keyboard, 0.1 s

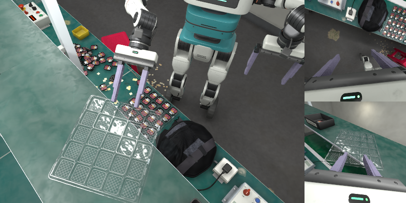R -82 606 391, -24 53 -81, -96 0 28, 64. L 437 685 560, 0 100 0, -94 0 35, 128. Camera 1086, 0 84 54, 100 0 0

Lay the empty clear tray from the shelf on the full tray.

R> a1 f5 s1 x1
